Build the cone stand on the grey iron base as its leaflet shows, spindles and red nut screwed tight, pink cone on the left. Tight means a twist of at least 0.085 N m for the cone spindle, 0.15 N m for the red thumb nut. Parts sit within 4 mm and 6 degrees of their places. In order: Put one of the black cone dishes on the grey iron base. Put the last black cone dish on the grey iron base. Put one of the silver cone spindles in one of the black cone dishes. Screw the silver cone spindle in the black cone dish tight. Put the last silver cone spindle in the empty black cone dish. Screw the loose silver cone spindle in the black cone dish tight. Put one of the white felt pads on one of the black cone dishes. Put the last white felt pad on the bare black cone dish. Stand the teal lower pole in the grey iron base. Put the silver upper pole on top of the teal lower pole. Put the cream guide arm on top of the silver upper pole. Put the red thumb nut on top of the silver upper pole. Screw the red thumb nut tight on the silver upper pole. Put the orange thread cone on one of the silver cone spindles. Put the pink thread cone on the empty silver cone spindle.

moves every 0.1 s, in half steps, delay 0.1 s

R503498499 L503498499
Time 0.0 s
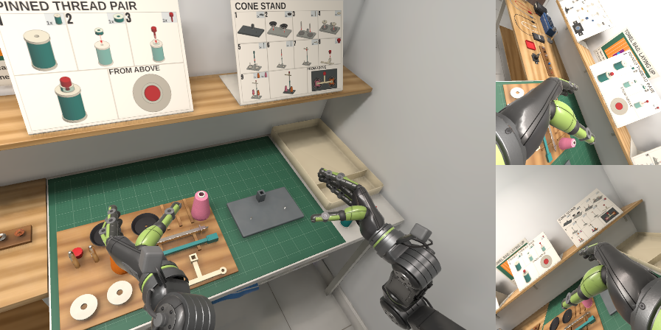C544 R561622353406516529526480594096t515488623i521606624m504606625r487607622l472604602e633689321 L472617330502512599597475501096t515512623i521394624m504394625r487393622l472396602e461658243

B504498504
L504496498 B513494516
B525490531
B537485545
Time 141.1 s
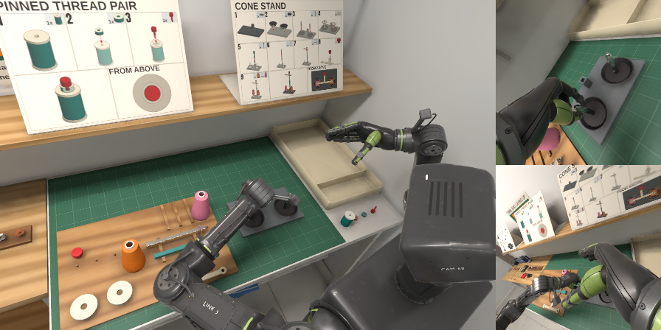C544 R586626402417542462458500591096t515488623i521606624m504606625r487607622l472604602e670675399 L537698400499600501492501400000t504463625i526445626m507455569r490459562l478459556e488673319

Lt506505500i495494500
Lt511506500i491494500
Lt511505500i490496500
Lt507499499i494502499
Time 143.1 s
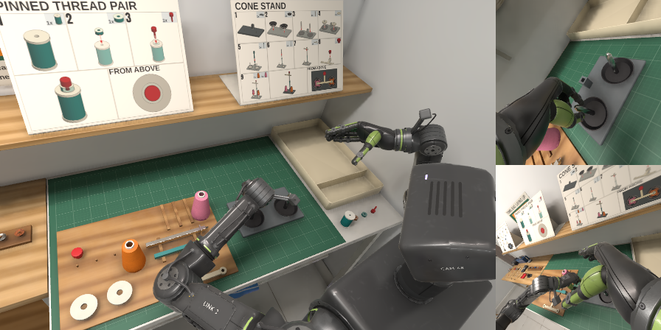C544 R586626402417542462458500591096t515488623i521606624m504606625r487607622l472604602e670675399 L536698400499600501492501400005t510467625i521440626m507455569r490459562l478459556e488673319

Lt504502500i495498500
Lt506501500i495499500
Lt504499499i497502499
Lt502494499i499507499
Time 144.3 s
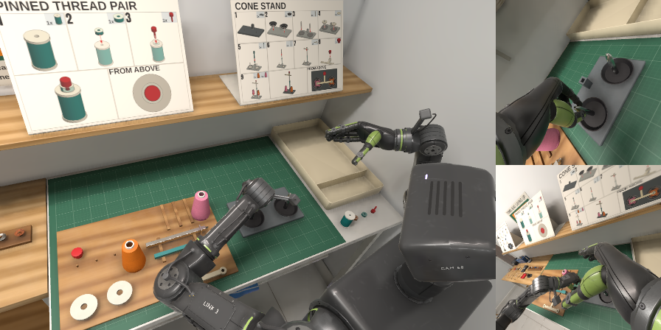C544 R587626402417542462458500591096t515488623i521606624m504606625r487607622l472604602e670675399 L537698400499600501492501400001t515465624i516441626m507455569r490459562l478459556e488673319

hold
hold
Lt499489497
Lt501492498i500509497
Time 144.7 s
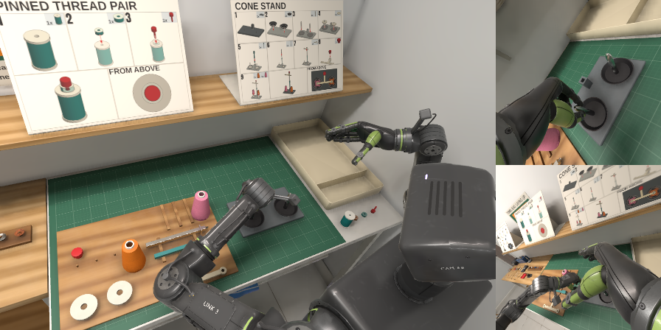C544 R586626402417542462458500591096t515488623i521606624m504606625r487607622l472604602e670675399 L537698400499600501492501400001t514465624i518442626m507455569r490459562l478459556e488673319

Lt501499500i500501499
Lt500505500i500496500
Li501496500
Li500497500
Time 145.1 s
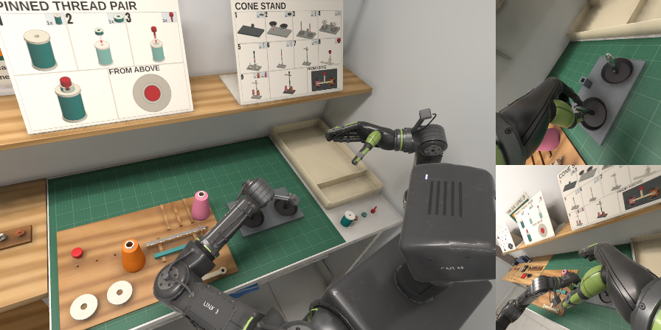C544 R586626402417542462458500591096t515488623i521606624m504606625r487607622l472604602e670675399 L537698400499600501492501400005t514467624i517439626m507455569r490459562l478459556e488673319

Lt501502500i499498500
hold
Lt499500500i500501500
L501498498t500500501i499500500m500501502r500500501
Lt501500500m499501504r500501503l501501503
Li498499499m499501504
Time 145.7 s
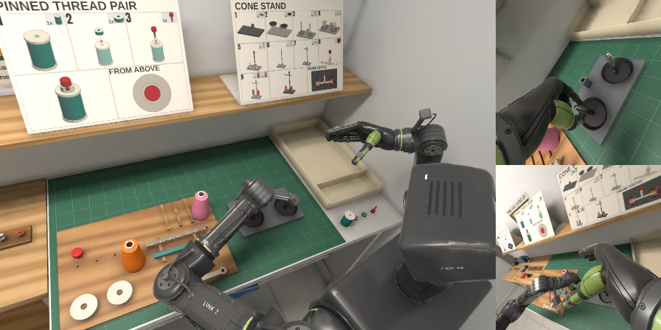C544 R586626402417542462458500591096t515488623i521606624m504606625r487607622l472604602e670675399 L537698400499600501492501400008t514470624i517437626m507455570r490459563l478459556e488673319

Lt501503500i499496500r500500502l501501503
L497498498i499497500r500500501
L496498500
Lt500501500
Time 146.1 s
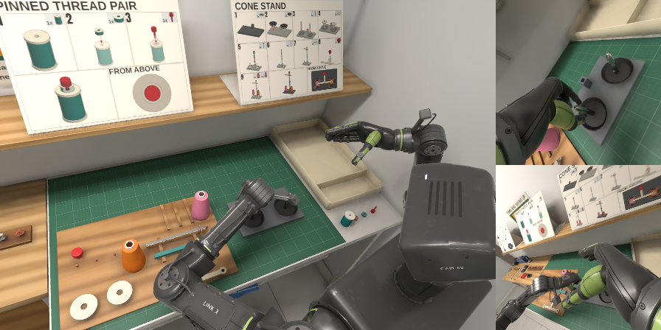C544 R586626402417542462458500591096t515488623i521606624m504606625r487607622l472604602e670675399 L536698400499600501492501400011t515472625i515435626m506456574r490460566l479461559e488673319

hold
L499496497
hold
Lt500494500i500506500
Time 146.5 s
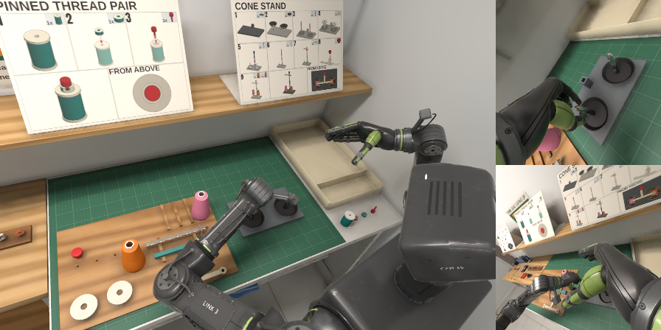C544 R586626402417542462458500591096t515488623i521606624m504606625r487607622l472604602e670675399 L536698400499600501492501400012t515472624i515435626m506456574r490460566l479461560e488673319

hold
Li501507500
Lt500495500i501507500
Lt500499499i500503499
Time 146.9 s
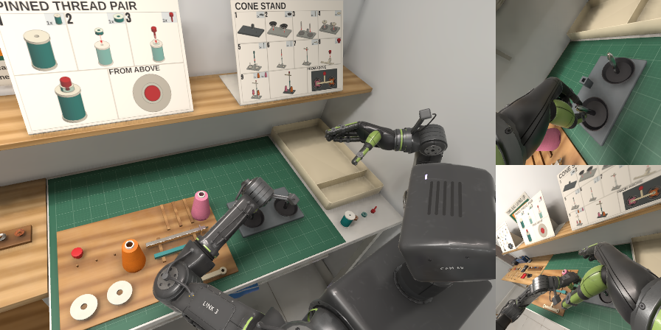C544 R586626402417542462458500591096t515488623i521606624m504606625r487607622l472604602e670675399 L536698400499600501492501400004t515467625i516440626m506456574r490460566l479461560e488673319

Lt501495498i501506497r500500499l500500499
Lt501491497i502510496m501500497r500500497l500500497
Lt501490497i502511496
Lm500500497r500500497l501500497
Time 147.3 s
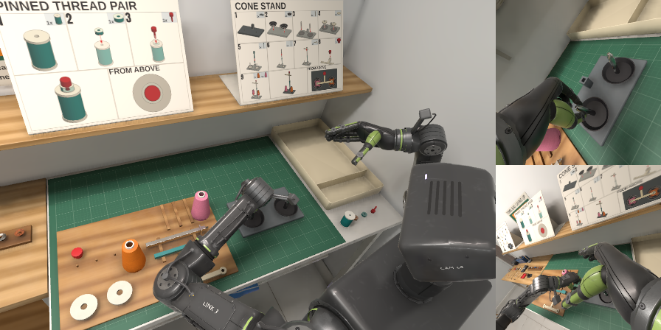C544 R586626402417542462458500591096t515488623i521606624m504606625r487607622l472604602e670675399 L536698400499600501492501400002t515466624i516442625m506456572r490460564l479461558e488673319

Li501510497m500500497r500500497l501499498
Lm500500497l501499498
Lm500500497r500500497l500500498
hold
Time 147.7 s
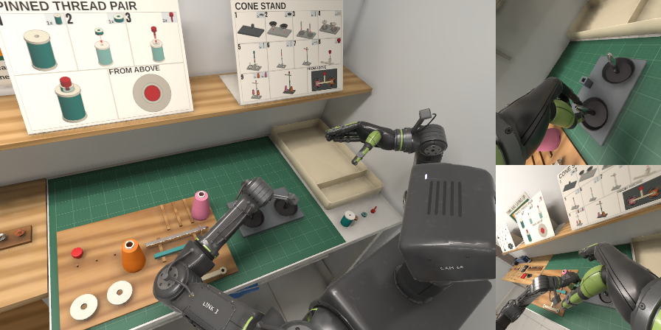C544 R586626402417542462458500591096t515488623i521606624m504606625r487607622l472604602e670675399 L536698400499600501492501400002t515466624i516442626m507456568r490460560l479460555e488673319

Lm500500497r500499497l500500498
hold
hold
Lm500500497r499499498l500499498
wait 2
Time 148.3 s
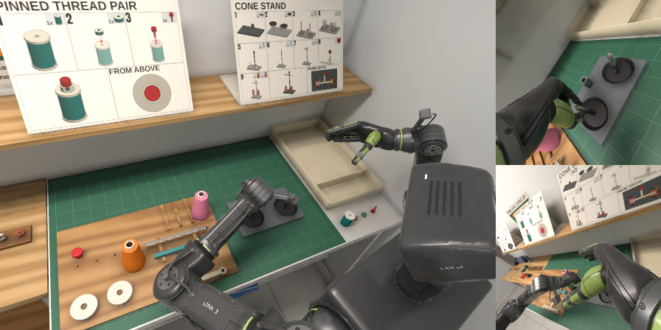C544 R586626402417542462458500591096t515488623i521606624m504606625r487607622l472604602e670675399 L536698400499600501492501400002t515466624i516442626m507456565r490459557l479460552e488673319

Lm500499499r500498499l500499500
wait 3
Lt501493498i501507498m500500501r500500501l500500501
Lt500503500i500497500m500500502r500501502
Lt500505500i500495500m500501503r500501502l500501502
L499498497r500501502
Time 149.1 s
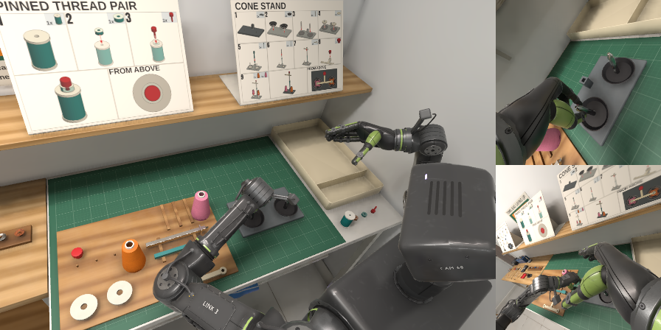C544 R586626402417542462458500591096t515488623i521606624m504606625r487607622l472604602e670675399 L536698400499600501492501400005t515468624i516440626m507455564r490458557l478458552e488673319

Lt501503500i499498500m500500502r500500502l501501502
Lt501501500m500500502r500500502
Lt501499500l501500502
Lt501495499i501504499m500500502
Lt501490498i502510498r500500501
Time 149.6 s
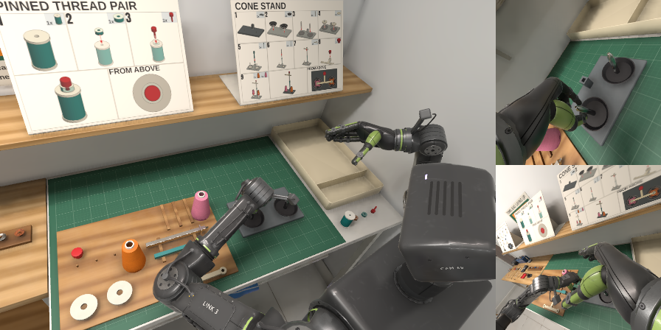C544 R586626402417542462458500591096t515488623i521606624m504606625r487607622l472604602e670675399 L536698400499600501492501400009t516471624i515437626m507456567r490458560l479459555e488673319

Lt500486497i502515497
Lt498488497i502513497
Lm500500501
Lt498488497l500500501
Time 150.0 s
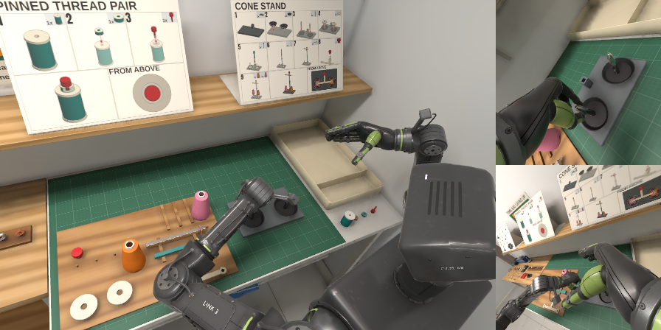C544 R587626402417542462458500591096t515488623i521606624m504606625r487607622l472604602e670675399 L536698400499600501492501400002t516466624i516442626m507455568r490458561l479459555e488673319

Lt498488497i503512496r500500501
Lt497487497i503513496
Lt498486497i503513496
Lt499486497i502514496
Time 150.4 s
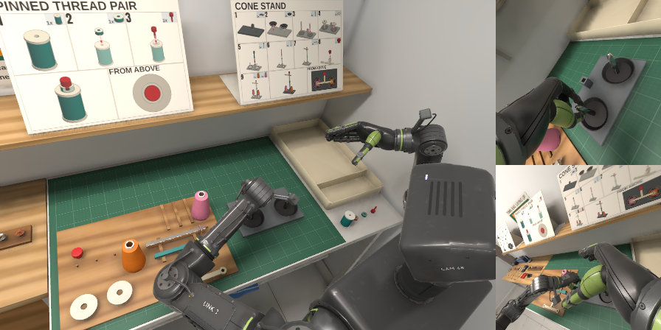C544 R586626402417542462458500591096t515488623i521606624m504606625r487607622l472604602e670675399 L536698400499600501492501400001t512465624i519442626m507455569r490458562l478459556e488673319

Lt500486497
Lt501486497i500513496
Lt497498499i503502499
Lt495500499i505499499
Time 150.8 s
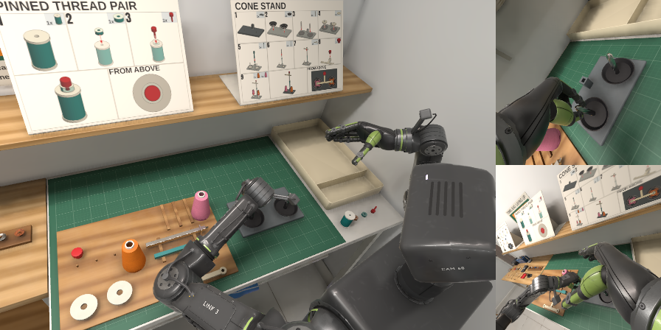C544 R587626402417542462458500591096t515488623i521606624m504606625r487607622l472604602e670675399 L536698400499600501492501400000t508463625i523445626m507455569r490458562l478459556e488673319

Lt495501499i505498499
Lt498503500i501496500
Lt504506500i495494500
Lt510506500i490494500
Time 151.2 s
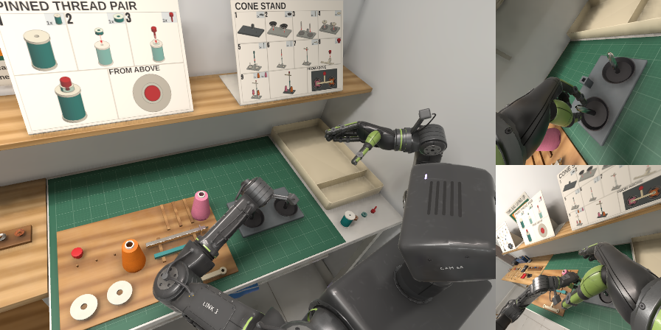C544 R586626402417542462458500591096t515488623i521606624m504606625r487607622l472604602e670675399 L536698400499600501492501400001t503465624i527442625m507455569r490458562l478459556e488673319

Lt512505500i489496500
Lt509500500i494501500
Lt504493499i498507499
Lt501487497i501513497
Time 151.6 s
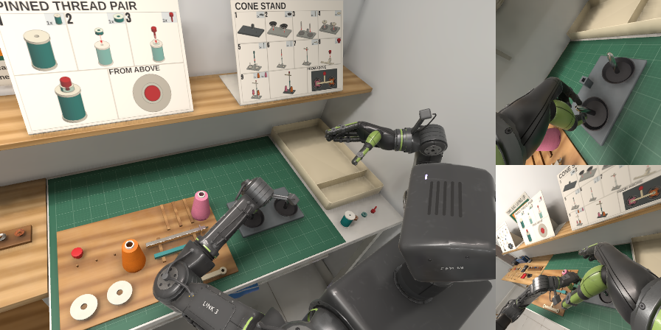C544 R586626402417542462458500591096t515488623i521606624m504606625r487607622l472604602e670675399 L536698400499600501492501400007t516469624i516439626m507455569r490458562l478459556e488673319

Lt501487497i502513497
Lt498489497i502512497
Lt498489497
Lt498488497i503512496
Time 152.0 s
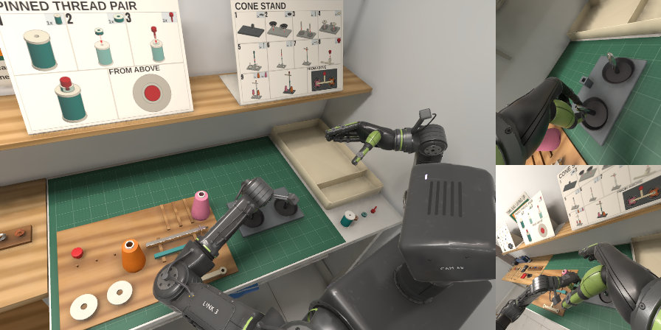C544 R586626402417542462458500591096t515488623i521606624m504606625r487607622l472604602e670675399 L536698400499600501492501400002t515466624i516442626m507455569r490458562l478459556e488673319

Lt498487497
Lt498487497i504513496
Lt499486497
Li502514496
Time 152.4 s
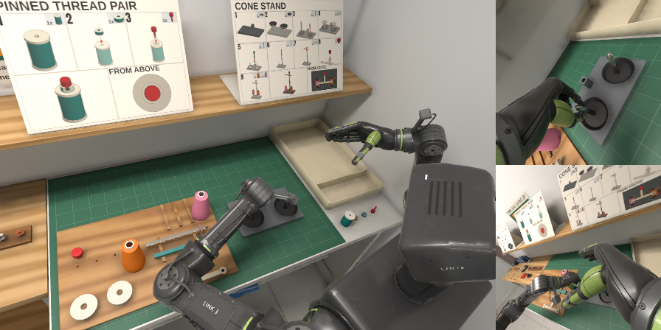C544 R586626402417542462458500591096t515488623i521606624m504606625r487607622l472604602e670675399 L536698400499600501492501400001t511465624i521443626m507455569r490458562l478459556e488673319

Lt501486497
hold
Lt496499500i503500500
Lt494502500i504497500
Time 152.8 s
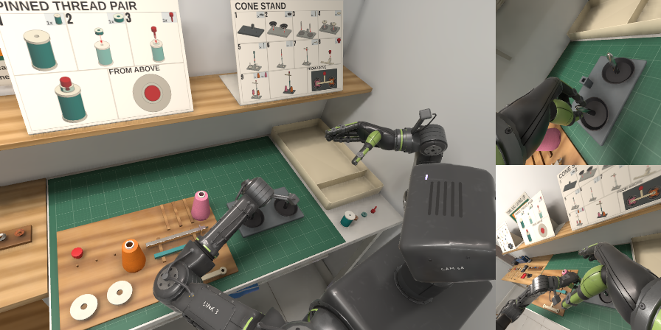C544 R587626402417542462458500591096t515488623i521606624m504606625r487607622l472604602e670675399 L536698400499600501492501400000t507462624i524446626m507455569r490458562l478459556e488673319

Lt496503500i503496500
Lt502505500i498494500
Lt508506500i492494500
Lt512506500i489495500
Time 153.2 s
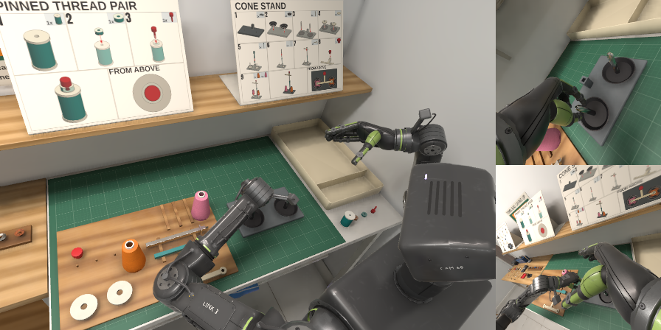C544 R586626402417542462458500591096t515488623i521606624m504606625r487607622l472604602e670675399 L536698400499600501492501400003t505466624i526441626m507455569r490458562l478459556e488673319

Lt510502499i491499499
Lt506496499i496504499
Lt502489498i500511498
Lt501486497i502514497
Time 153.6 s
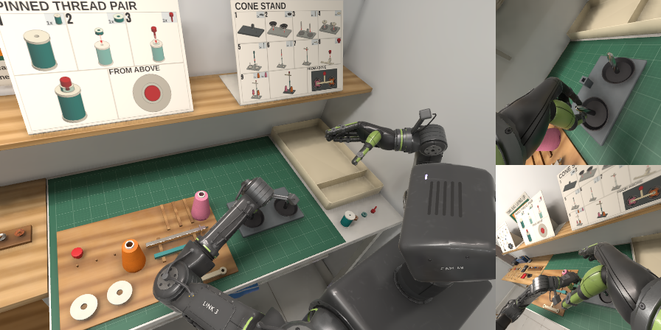C544 R586626402417542462458500591096t515488623i521606624m504606625r487607622l472604602e670675399 L536698400499600501492501400005t516468624i516440625m507455569r490458562l478459556e488673319

Lt498489497i502513497
Lt498489497i502512496
Lt498488497i503512496
Lt498488496
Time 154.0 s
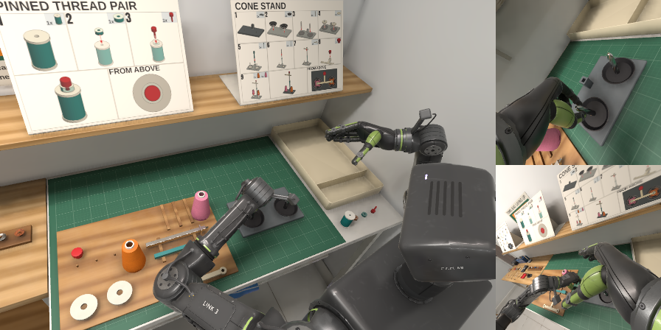C544 R587626402417542462458500591096t515488623i521606624m504606625r487607622l472604602e670675399 L536698400499600501492501400002t515466624i516442626m507455569r490458562l478459556e488673319

Lt498487497i504513496
Lt498486497
Lt499486497i502513496
Lt501486497i501513496
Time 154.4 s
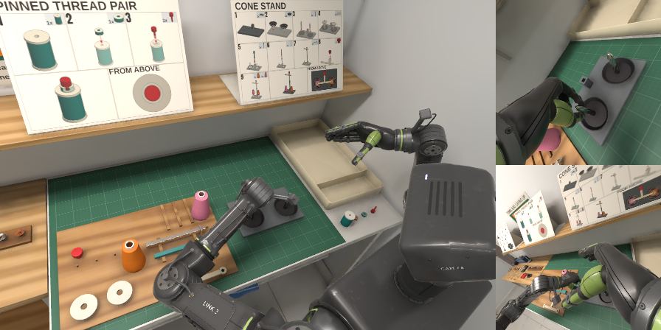C544 R586626402417542462458500591096t515488623i521606624m504606625r487607622l472604602e670675399 L536698400499600501492501400000t510465625i521443626m507455569r490458562l478459556e488673319

Lt502486497
Lt497498499i503502499
Lt495501500i504498500
Lt496502500
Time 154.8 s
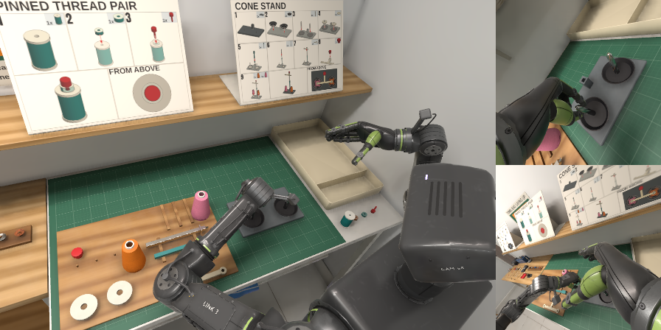C544 R586626402417542462458500591096t515488623i521606624m504606625r487607622l472604602e670675399 L536698400499600501492501400000t506463624i525445626m507455569r490458562l478459556e488673319

Lt499504500i500496500
Lt506506500i495494500
Lt511506500i490494500
Lt512505500i490496500
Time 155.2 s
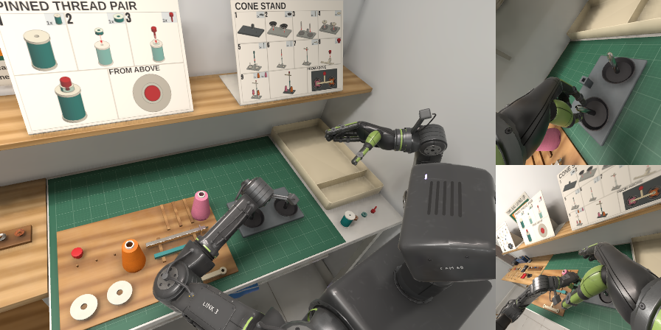C544 R586626402417542462458500591096t515488623i521606624m504606625r487607622l472604602e670675399 L536698400499600501492501400004t507467624i524440626m507455569r490458562l478459556e488673319

Lt508499499i494502499
Lt503492498i498508498
Lt501486497i501514497
Lt498488497i502513497
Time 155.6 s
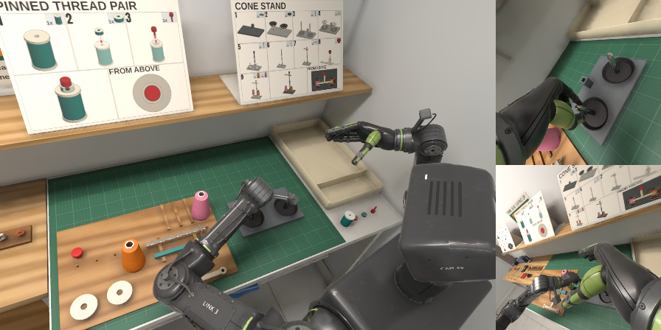C544 R586626402417542462458500591096t515488623i521606624m504606625r487607622l472604602e670675399 L536698400499600501492501400003t516467623i516441625m507455569r490458562l478459556e488673319

hold
Lt497489497i502512496
Lt498488497i503512496
Lt498487497
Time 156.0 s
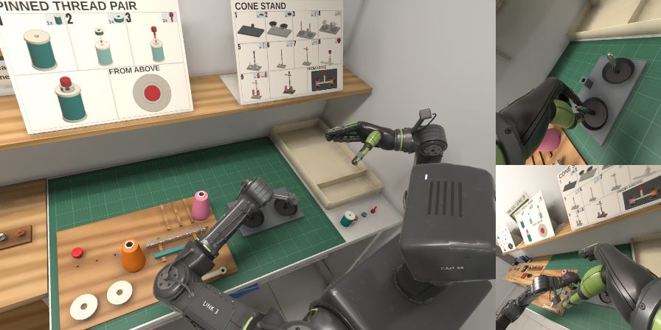C544 R587626402417542462458500591096t515488623i521606624m504606625r487607622l472604602e670675399 L536698400499600501492501400002t515466624i516442626m507455569r490458562l478459556e488673319

Lt498486497i504513496
hold
Lt500486497i502514496
Lt501486497
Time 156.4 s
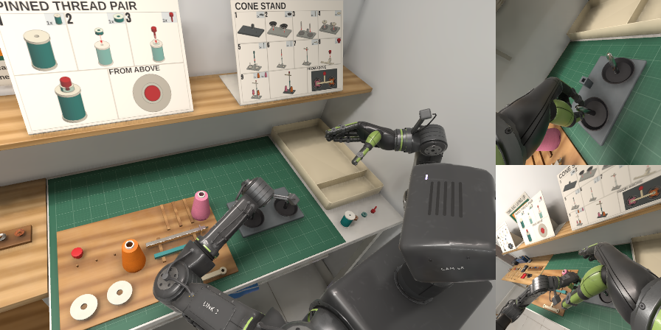C544 R587626402417542462458500591096t515488623i521606624m504606625r487607622l472604602e670675399 L536698400499600501492501400000t510464624i522444626m507455569r490458562l478459556e488673319

Lt496497500i502502500
Lt495500499i503499499
Lt495501499i504498499
Lt498503499i502497499
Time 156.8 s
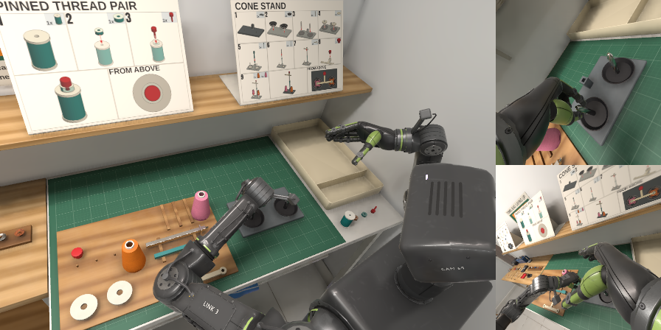C544 R587626402417542462458500591096t515488623i521606624m504606625r487607622l472604602e670675399 L536698400499600501492501400000t504463624i526445626m507455569r490458562l478459556e488673319

Lt503506500i497494500
Lt509507500i491494500
Lt512505500i489495500
Lt509501500i492499500
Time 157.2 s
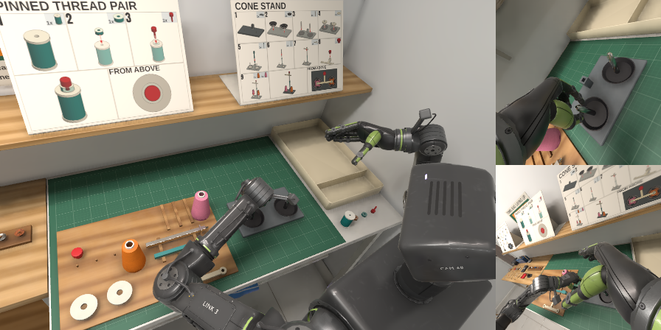C544 R586626402417542462458500591096t515488623i521606624m504606625r487607622l472604602e670675399 L536698400499600501492501400007t509469624i521439625m507455569r490458562l478459556e488673319

Lt505494499i497506499
Lt502488498i501512498
Lt501486497i502514497
Lt498489497i502513497
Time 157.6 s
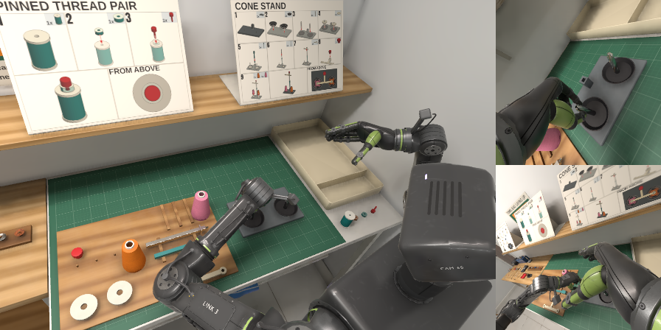C544 R586626402417542462458500591096t515488623i521606624m504606625r487607622l472604602e670675399 L536698400499600501492501400002t516466624i516441625m507455569r490458562l478459556e488673319

Lt498489497
L499500497t498488497i503512496
Lt498487497i503513496
Li504513496
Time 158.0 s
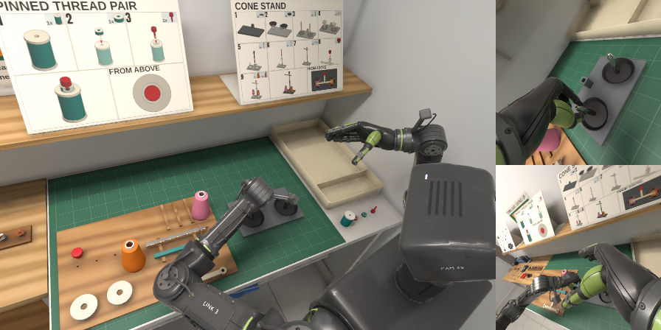C544 R587626402417542462458500591096t515488623i521606624m504606625r487607622l472604602e670675399 L536698400499600501492501400002t513466624i517442626m507455569r490458562l478459556e488673319

Lt499486497
Lt500486497i502513496
Lt501486497i500513496
Li500513496
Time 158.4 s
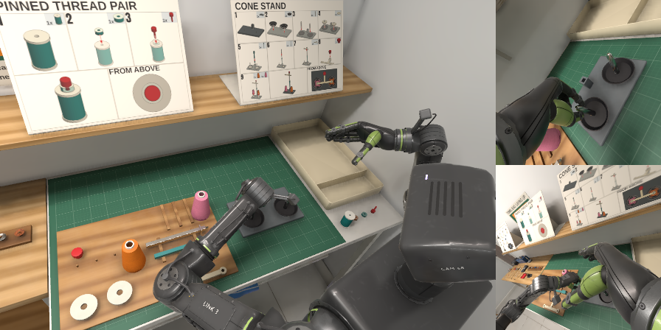C544 R587626402417542462458500591096t515488623i521606624m504606625r487607622l472604602e670675399 L536698400499600501492501400000t509464625i522444626m507455569r490458562l478459556e488673319

Lt496499499i503501499
Lt495501499i505498499
Lt496502500
Lt501505500i500495500
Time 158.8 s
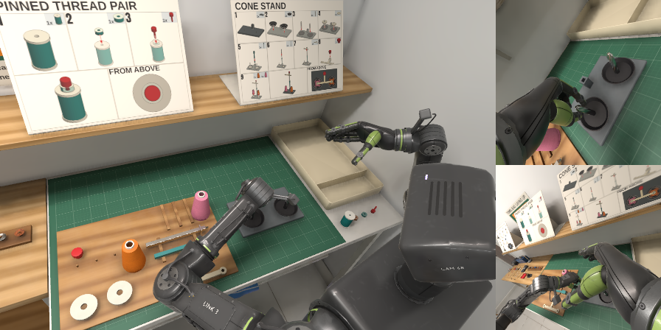C544 R586626402417542462458500591096t515488623i521606624m504606625r487607622l472604602e670675399 L536698400499600501492501400000t504463624i526445625m507455569r490458562l478459556e488673319

Lt507506500i493494500
Lt512506500i489494500
Lt511503500i491498500
Lt506498500i495503500
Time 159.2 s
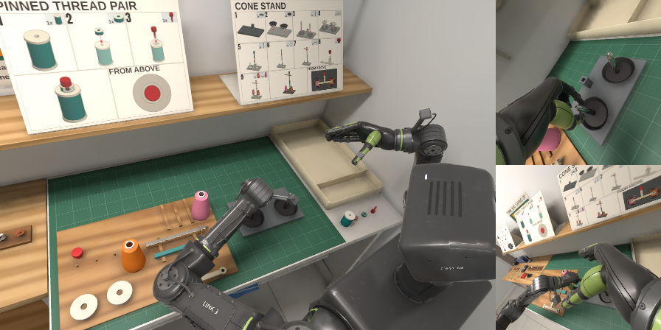C544 R586626402417542462458500591096t515488623i521606624m504606625r487607622l472604602e670675399 L536698400499600501492501400008t512470624i519438625m507455569r490458562l478459556e488673319

Lt502491498i499510498
Lt501486497i501514497
Lt498488497i502513497
hold
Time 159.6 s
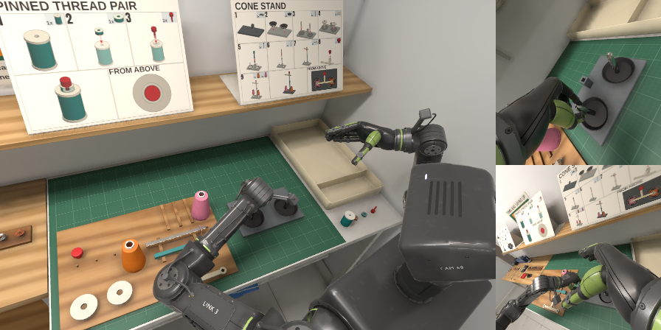C544 R586626402417542462458500591096t515488623i521606624m504606625r487607622l472604602e670675399 L536698400499600501492501400002t516466624i516442626m507455569r490458562l478459556e488673319

Lt498488497i503512496
hold
Lt498487496i503513495
Lt498486496i503513495
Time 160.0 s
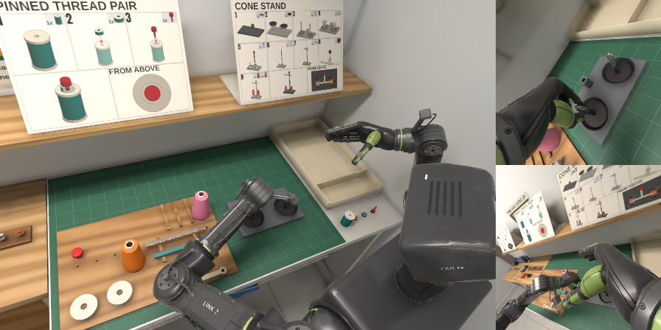C544 R586626402417542462458500591096t515488623i521606624m504606625r487607622l472604602e670675399 L536698400499600501492501400002t513466624i518442626m507455569r490458562l478459556e488673319

Lt499486497i503513496
Li502513496
Lt502486497i500513496
Lt497498500i502502500
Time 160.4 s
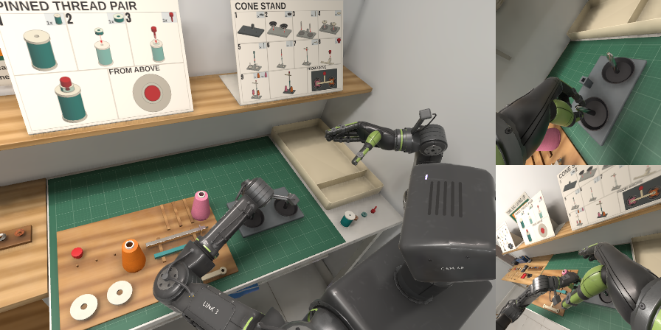C544 R586626402417542462458500591096t515488623i521606624m504606625r487607622l472604602e670675399 L536698400499600501492501400000t508463624i523445626m507455569r490458562l478459556e488673319

Lt495501500i503499500
Lt495502500i504498500
Lt498503500i501496500
Lt505506500i496494500
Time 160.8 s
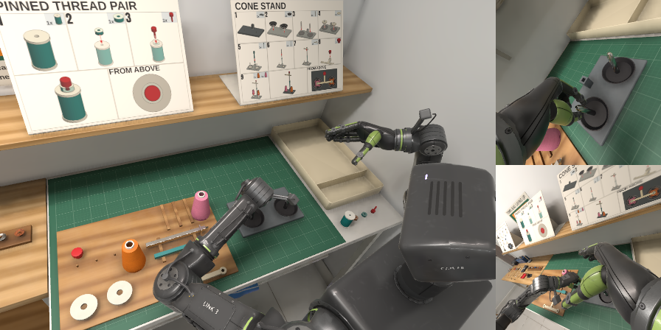C544 R586626402417542462458500591096t515488623i521606624m504606625r487607622l472604602e670675399 L536698400499600501492501400000t503464624i527444626m507455569r490458562l478459556e488673319

Lt510506500i490494500
Lt512505500i489496500
Lt508500499i493500499
Lt504493498i498507498
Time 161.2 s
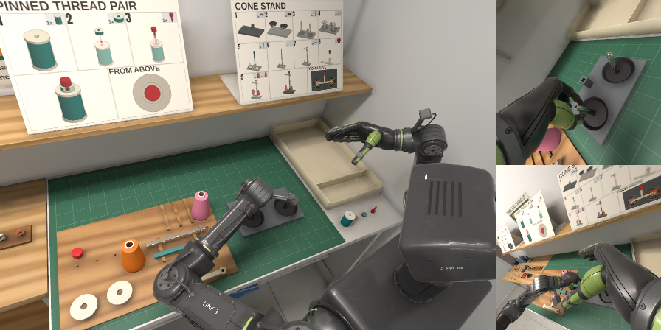C544 R586626402417542462458500591096t515488623i521606624m504606625r487607622l472604602e670675399 L536698400499600501492501400008t514470624i517438626m507455569r490458562l478459556e488673319

Lt501487497i501513497
Lt501487497i502514497
Lt498489498
Lt498489497
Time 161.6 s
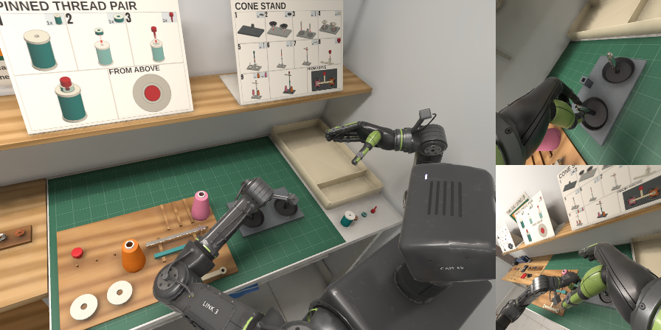C544 R586626402417542462458500591096t515488623i521606624m504606625r487607622l472604602e670675399 L536698400499600501492501400002t516466624i516442626m507455569r490458562l478459556e488673319

Lt498488497i503512496
Lt498487496
Li504513496
Lt498486497
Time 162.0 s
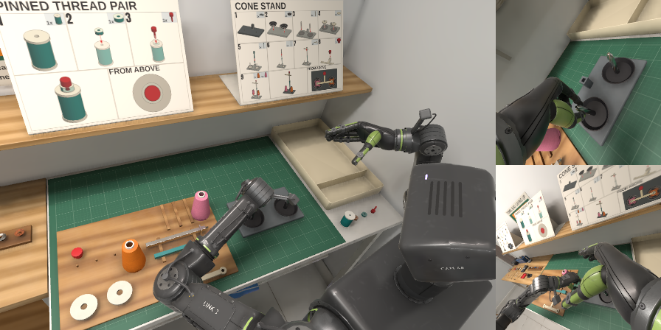C544 R586626402417542462458500591096t515488623i521606624m504606625r487607622l472604602e670675399 L536698400499600501492501400001t513465624i518442626m507455569r490458562l478459556e488673319

Lt499486497i502514496
Lt501486497
Li500513496
Lt496499499i504501499
